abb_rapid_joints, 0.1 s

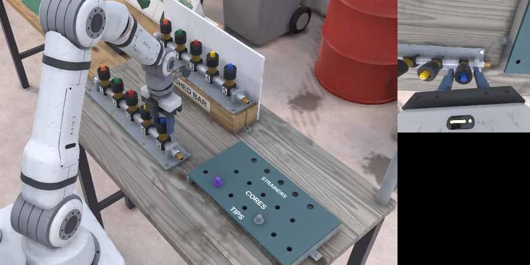R joints -28 23 118 0 39 -165, 461 210 102, 0 0 -100, 21 -98 0, 47. Torso joints 517. Base. Camera -29 -668 1048, 41 59 -70, 82 -58 -1
MoveAbsJ [-27.6,23.2,118.0,0.4,39.0,-165.0], vmax, fine, tool0;
g_MoveTo 46.8;
Set_torso [517.1];
Set_base [0.0,0.0,0.0];

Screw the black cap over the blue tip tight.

MoveAbsJ [-27.6,23.3,117.9,0.3,39.1,-167.1], vmax, fine, tool0;
Set_base [0.2,0.0,0.0];
